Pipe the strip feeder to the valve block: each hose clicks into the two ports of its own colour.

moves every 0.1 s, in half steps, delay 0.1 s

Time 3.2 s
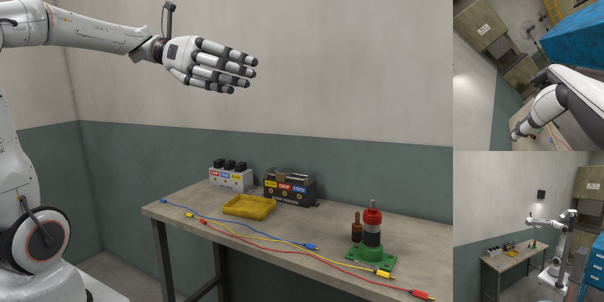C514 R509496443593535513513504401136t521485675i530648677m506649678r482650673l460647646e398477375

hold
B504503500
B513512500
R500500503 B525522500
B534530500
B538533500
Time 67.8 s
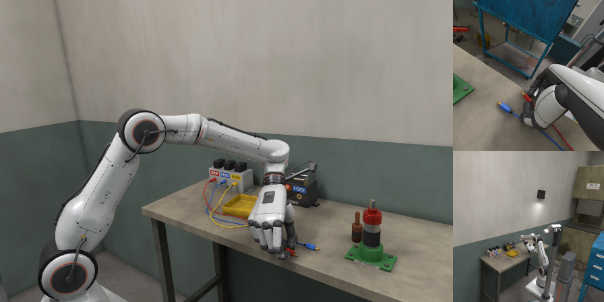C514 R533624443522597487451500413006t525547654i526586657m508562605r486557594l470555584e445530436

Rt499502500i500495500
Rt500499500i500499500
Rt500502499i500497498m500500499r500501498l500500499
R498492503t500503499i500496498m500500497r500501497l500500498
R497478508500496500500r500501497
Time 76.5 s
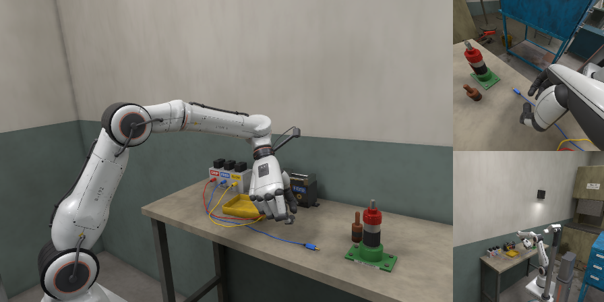C514 R540607460539592497464513408009t524545655i525589656m509561605r486557594l470556584e439527437

R506532474492516519500
R505530484496508512500
R502518491498504506500
R498504499499502502500
hold
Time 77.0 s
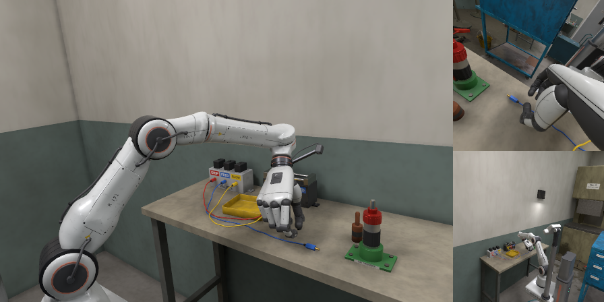C514 R540614452523597488450501413009t524545655i525589656m509561605r486557594l470556584e450535440

hold
hold
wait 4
R512504492
R525510484
R532520479
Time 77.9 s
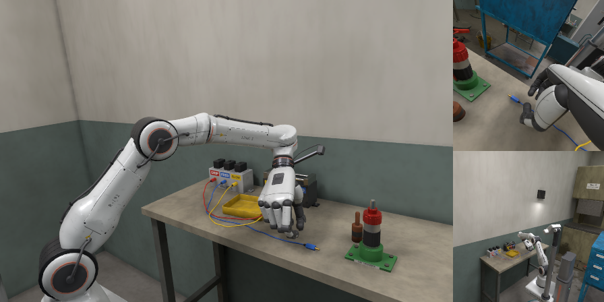C514 R542615451523597487450500414009t524545655i525589656m509561605r486557594l470556584e451536441

R529528480500498500500
R518530486
R508528493
R501522498
R498516499
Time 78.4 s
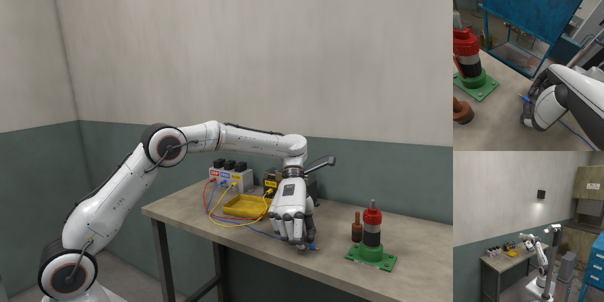C514 R548623448522597487450500413009t524545655i525589656m509561605r486557594l470556584e456541441

hold
hold
hold
Rt500504500i501495500
hold
hold
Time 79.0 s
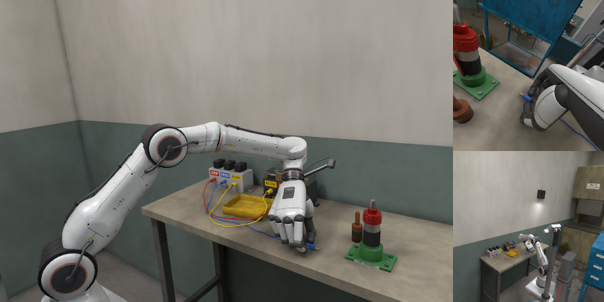C514 R548624448523597487451500413006t525547654i525586656m509561605r486557594l470556584e456541441

Rt500503500i500495500
hold
Ri500495500
Rt500502499i501497498r500500499
Rm500500498r500500498l500500499
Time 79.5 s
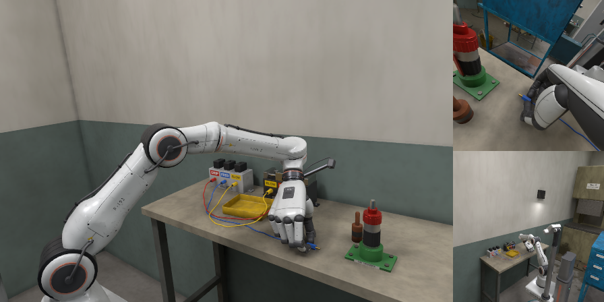C514 R548624448522597487450500413001t525549654i526581657m509561605r486557594l470556584e456541441

R499492502500498500500t500504499i501496499m500500497r500500497l500500498
R498480503500496500500t500503499m500500497r500500497l501500498
R498470512500488500500t500503499l501500498
R499468524503480500500t500504499i500497499m500500498
R497468539504470501500t500505499i500496498m500500498r500501498l500501498
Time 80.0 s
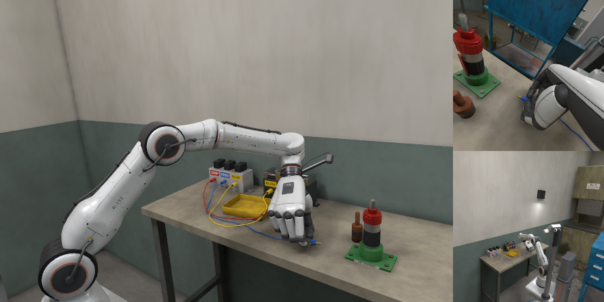C514 R548620450523597489456500410000t525551654i527579656m509561602r486557590l470556582e455540441

R496472550504460501500t501506498i501495498m500501496r500501497l500501497
R494478559504456501500i501494497r500501496
R496480566507452501500t501507497i501493497m500500497r500501497l501500498
R496484566507450501500
R495486567507450501500t501508496i501492496
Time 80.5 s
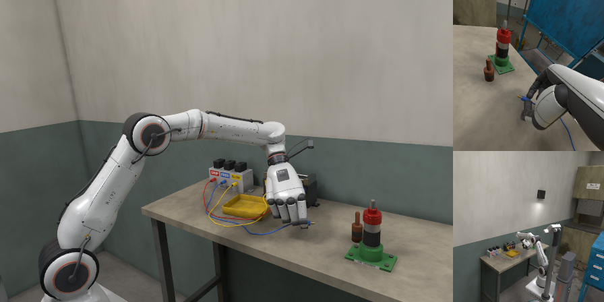C514 R548614467523597503495504400000t525551654i526578657m509562597r486558586l470557578e446533442

R494488569509450502500t501509496
R495490567509450502500i502491496
R495492567507450501500t502510495i502491495
R493494566507450501500t502511495i502490495
R495496565509450502500
